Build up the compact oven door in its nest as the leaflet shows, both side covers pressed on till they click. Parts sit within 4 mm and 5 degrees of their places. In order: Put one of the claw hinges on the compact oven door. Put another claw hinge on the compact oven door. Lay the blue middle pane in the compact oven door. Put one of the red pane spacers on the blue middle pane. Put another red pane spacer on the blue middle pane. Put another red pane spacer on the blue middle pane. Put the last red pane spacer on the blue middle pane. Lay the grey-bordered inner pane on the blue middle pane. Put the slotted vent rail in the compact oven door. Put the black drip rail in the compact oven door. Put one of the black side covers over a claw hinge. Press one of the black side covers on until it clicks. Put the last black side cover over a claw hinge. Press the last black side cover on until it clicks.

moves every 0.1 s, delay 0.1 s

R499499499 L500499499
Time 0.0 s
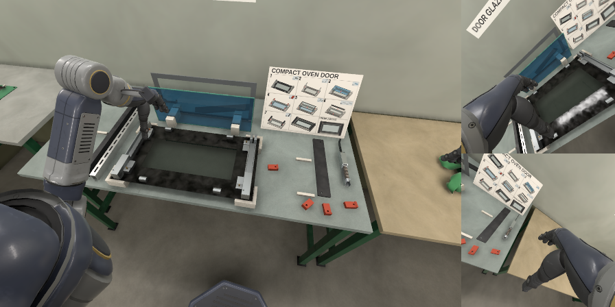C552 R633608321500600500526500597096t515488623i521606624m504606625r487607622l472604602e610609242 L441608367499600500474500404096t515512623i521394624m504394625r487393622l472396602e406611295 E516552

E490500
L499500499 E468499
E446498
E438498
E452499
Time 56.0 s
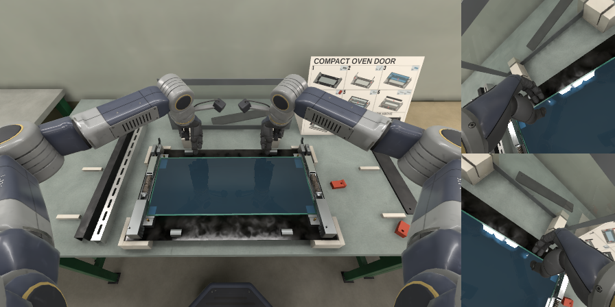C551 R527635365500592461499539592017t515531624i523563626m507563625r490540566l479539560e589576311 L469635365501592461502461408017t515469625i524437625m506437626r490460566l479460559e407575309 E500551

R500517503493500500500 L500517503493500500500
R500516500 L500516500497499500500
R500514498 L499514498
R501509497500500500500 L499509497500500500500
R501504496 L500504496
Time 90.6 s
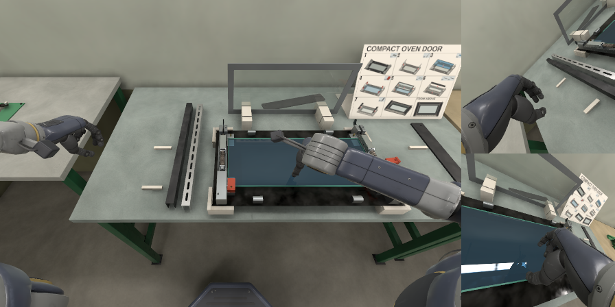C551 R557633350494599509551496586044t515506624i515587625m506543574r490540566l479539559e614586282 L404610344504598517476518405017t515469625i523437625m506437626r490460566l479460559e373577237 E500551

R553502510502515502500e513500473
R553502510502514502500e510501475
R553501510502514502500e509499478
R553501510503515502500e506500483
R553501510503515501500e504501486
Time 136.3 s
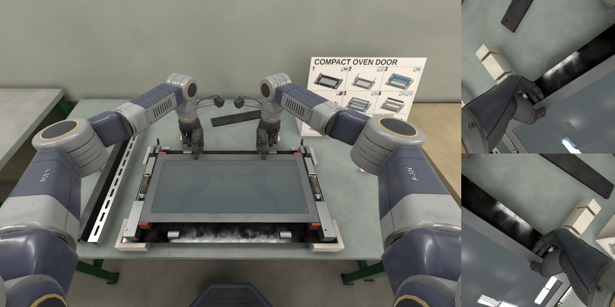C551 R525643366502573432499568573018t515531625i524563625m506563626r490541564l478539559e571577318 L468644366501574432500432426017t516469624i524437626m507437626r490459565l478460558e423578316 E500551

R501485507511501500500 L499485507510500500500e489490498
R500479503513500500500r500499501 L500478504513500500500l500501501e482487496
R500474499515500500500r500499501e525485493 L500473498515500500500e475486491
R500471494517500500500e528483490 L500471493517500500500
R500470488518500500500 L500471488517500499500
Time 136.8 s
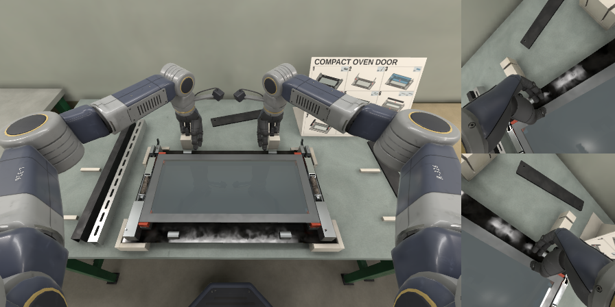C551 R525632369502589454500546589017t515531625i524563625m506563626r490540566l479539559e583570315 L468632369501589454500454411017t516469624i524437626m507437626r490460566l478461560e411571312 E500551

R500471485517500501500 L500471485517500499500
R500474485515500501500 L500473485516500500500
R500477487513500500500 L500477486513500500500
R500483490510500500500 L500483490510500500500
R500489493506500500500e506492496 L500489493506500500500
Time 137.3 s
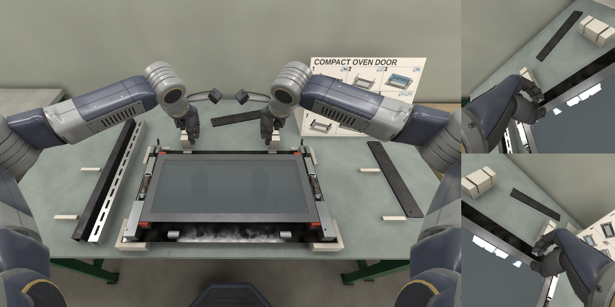C551 R526619364501598480499520598017t515531625i524563625m506563626r490540566l479539559e595565309 L468619364501598480500480402017t516469624i524437626m507437626r490460566l478461560e400566306 E500551

R500495496503500500500 L500495496503500500500
L500498499
hold
hold
hold
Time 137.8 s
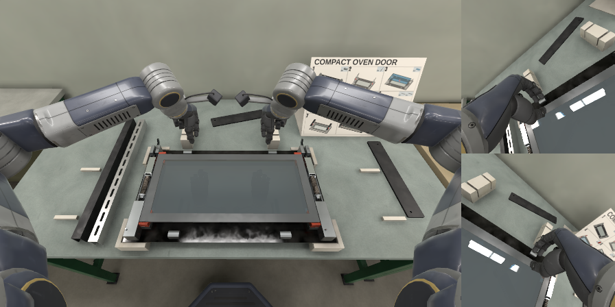C551 R526618363501598483499517598017t515531625i524563625m506563626r490540566l479539559e596563308 L468618363501599483500483401017t516469624i524437626m507437626r490460566l478461560e399566305 E500551

hold
R508498496501499500500 L493502498500505500500t499509500i500491500m500491500
R517497494502498500500 L484505498500511500500e486503488
R527495490504497501500 L473508497499518501500t500508500e478505480
R535494487506496501500 L465510496499524501500e477510476
R542493485507495501500 L460512495499528501500e477512473
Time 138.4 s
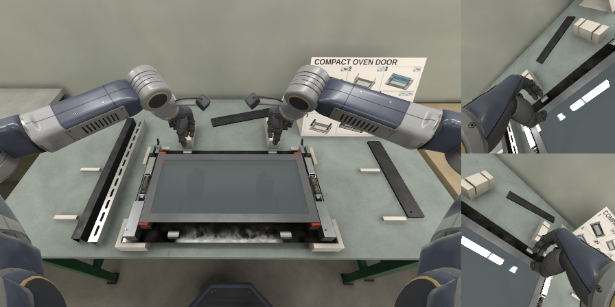C551 R532617361501599486497514599017t515531625i524563625m506563626r490540566l479539559e602563302 L461620362498598482485482403033t515477624i524429626m507429626r490460566l478461560e393567300 E500551

R545493484507495501500 L458512495499530501500
R547493484507495501500 L457513495499531502500
R548493484507494501500e527507444 L457513496500531502500
R548493484507494501500e522505442 L457514496500532502500
R547493484507495501500e515507444 L456514495499532502500
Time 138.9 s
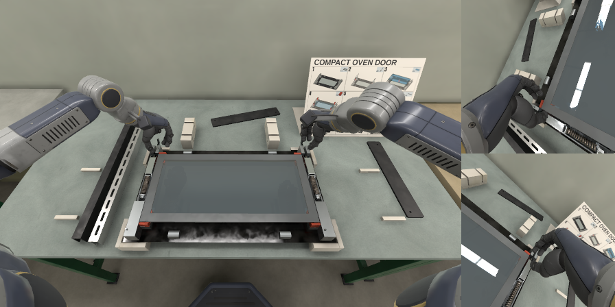C551 R560614353499600501485499599017t515531625i524563625m506563626r490540566l479539559e623567269 L435629360485598485433479429035t515479624i524428626m507428626r490460566l478461560e382576284 E500551

R547493484507495501500e510511443 L456513495499531502500
R546492485507495501500e505511446 L456513495499531501500
R542493486506495501500e500511456 L457514495499531502500
R536495488505495501500e498511464 L458515496500530502500
R527497491504497500500e497508477 L466520496500525502500
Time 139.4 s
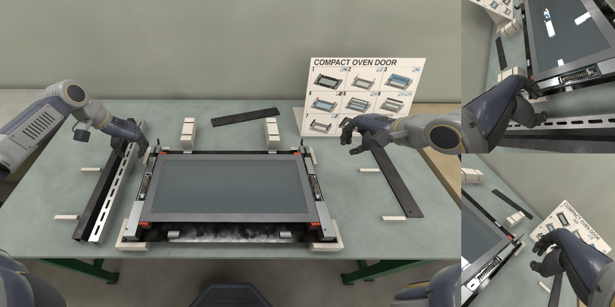C551 R584610347496599513477486596017t515531625i524563625m506563626r490540566l479539559e625573243 L411636358476597495406476478035t515479624i524428626m507428626r490460566l478461560e383579284 E500551

R517497494503498500500 L476524497499518501500
R508498497 L488523498499510501500
L496518499
L500510499
hold
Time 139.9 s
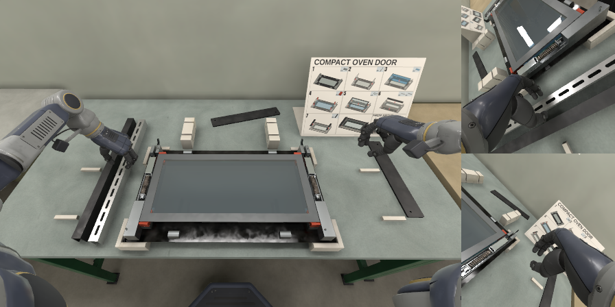C551 R590609345495598517474483595017t515531625i524563625m506563626r490540566l479539559e625575238 L402647357475597499403475500035t515479624i524428626m507428626r490460566l478461560e385582286 E500551

hold
hold
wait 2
R500500499 L500500500
hold
R500500499
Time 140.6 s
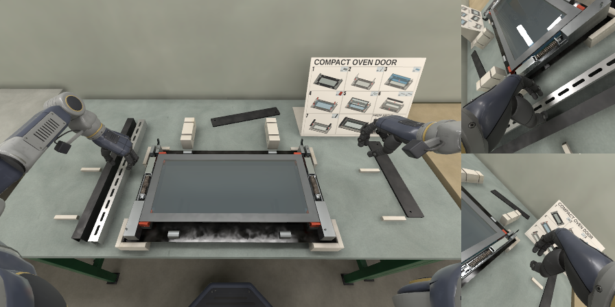C551 R590609345496599517474483595017t515531625i524563625m506563626r490540566l479539559e624575238 L402648358474597499403474500035t515479624i524428626m507428626r490460566l478461560e385582286 E500551

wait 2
L499500499501500500500
L499501500
L499504499501500500500
L500507499
L500509499
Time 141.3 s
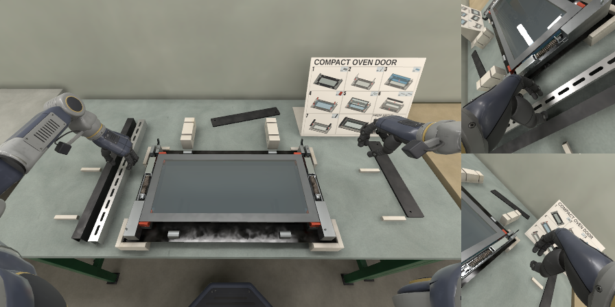C551 R590609345495598517474483595017t515531625i524563625m506563626r490540566l479539559e624575239 L402649358474597500403474500035t515479624i524428626m507428626r490460566l478461560e385583286 E500551

L500509499
L500507499
L500505499
hold
hold
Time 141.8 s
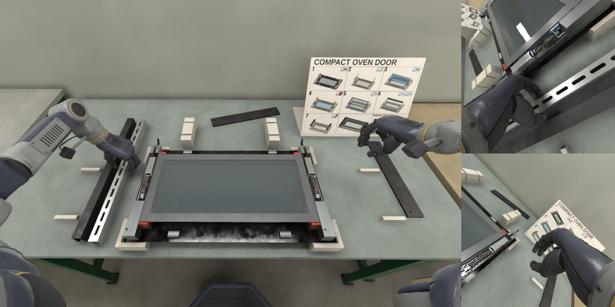C551 R590609345495599517474483595017t515531625i524563625m506563626r490540566l479539559e624575239 L402653358474597500403474500035t515479624i524428626m507428626r490460566l478461560e386585286 E500551

hold
Lt500495500i499506500m500506500
hold
Lt500495500i500506500m500506500
Lt500496501i500506500m500506500
Lt500497499i500503499m499503499
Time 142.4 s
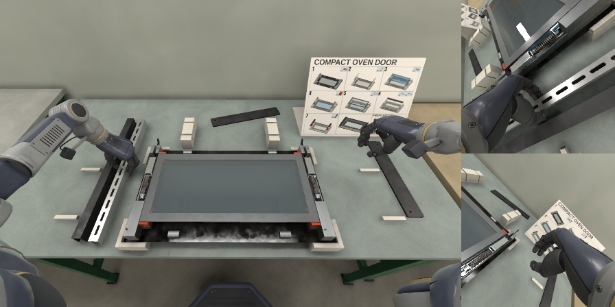C551 R590609345495598517474483595017t515531625i524563625m506563626r490540566l479539559e624575239 L402653358474597500403474500026t515475624i524434626m507434626r490460566l478461560e386585286 E500551

Lt501486496i499507498m499507497r500500498l501499498
Lt502475491i498511496m499510495r500500497
Lt503472490i498513495m499512494l501499497
Lt503473490i498515495m499514494r500500497
Lt503474491r500500497l501500498
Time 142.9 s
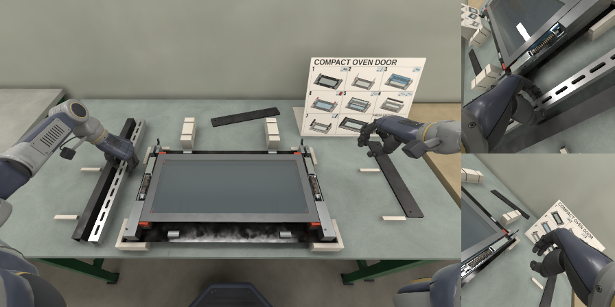C551 R590609345496599517474483595017t515531625i524563625m506563626r490540566l479539559e625575239 L402653358474597500403474500021t515472624i523436625m506436625r490460563l479460557e386585286 E500551

Ll500500498
Lr500500497l500500498
hold
L500494499r500499497l500499498
L500485499e497490501
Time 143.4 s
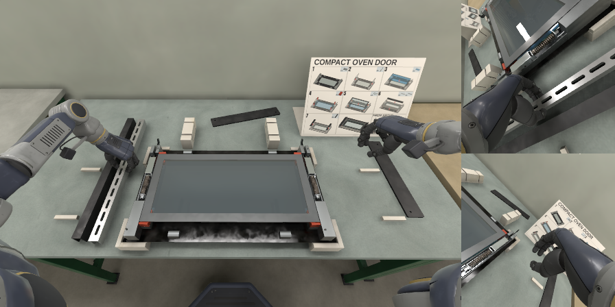C551 R590609345495599517474483595017t515531625i524563625m506563626r490540566l479539559e625575239 L402653358474597500403474500021t515472624i523436625m505436625r490460559l479460554e386585286 E500551

L500472499e494483499
L500458499t502473490r500499498l500499498
L507453495500503500500
L519457487500508500500
L531469479500514500500r500498499e494488494
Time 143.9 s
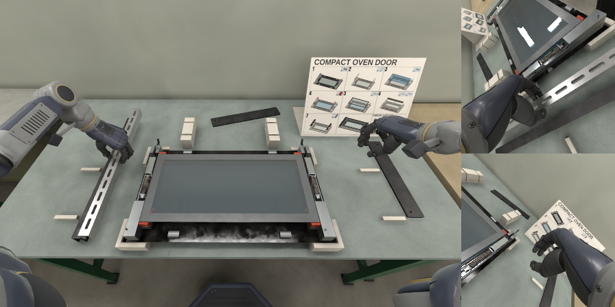C551 R590609345496599517474483595017t515531625i524563625m506563626r490540566l479539559e625575238 L404635356474597501403474503021t515472624i524436625m505436625r490458556l478458551e383576284 E500551

L540484473500519500500e497495497
L545494470500522500500e500500500
L547498468500523500500e502502503
L547498468499522500500e504502506
L547498469499522499500e507501511
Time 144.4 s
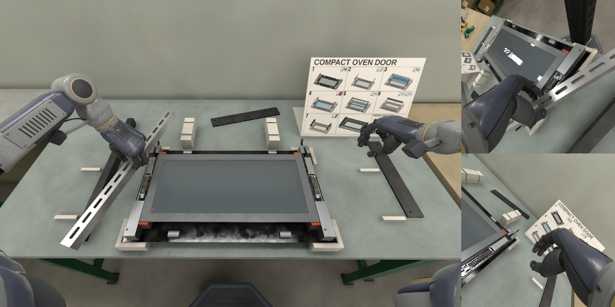C551 R590609345496599517474483595017t515531625i524563625m506563626r490540566l479539559e625575239 L425629344475596510410473535021t515472624i524436625m505436625r490457556l478458551e381575283 E500551

L547497469500522499500
L547497469500523500500
L546497469500523500500
L546498469500522500500e519501524
L546498469499522499500e523498527
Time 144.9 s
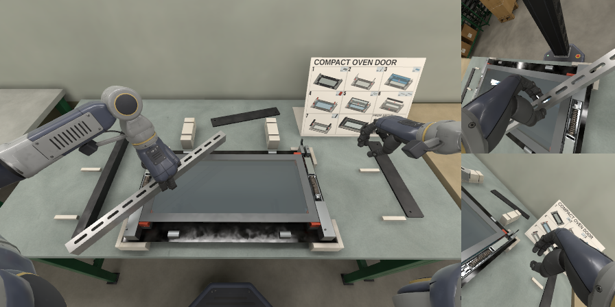C551 R590609345495599517474483595017t515531625i524563625m506563626r490540566l479539559e624575239 L453628326483596520436473572021t515472624i524436625m505436625r490457556l478458551e389576294 E500551

L546497469499522499500e527498529
L545497469500522500500e533500530
L545497469500522500500e537500530
L546498469500522499500e545499530
L546498470500522499500e549499528
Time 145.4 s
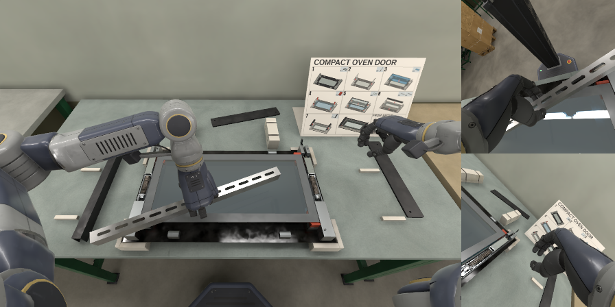C551 R590609345496599517474483595017t515531625i524563625m506563626r490540566l479539559e624575239 L477627312491596525467474591021t515472624i524436625m505436625r490457556l478458551e403576307 E500551

L540502473500520500500e548502522
L531510478500516500500e540506514
L520516485500510499500e525507507
L508517493500504499500
L500513498
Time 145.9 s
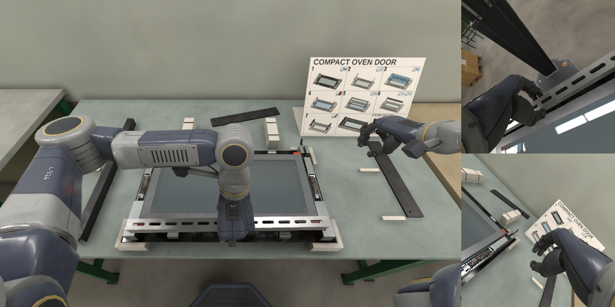C551 R590609345495598517474483595017t515531625i524563625m506563626r490540566l479539559e624575239 L497632299500596526499474596021t515472624i524436625m505436625r490457556l478458551e425578318 E500551

hold
hold
hold
hold
hold
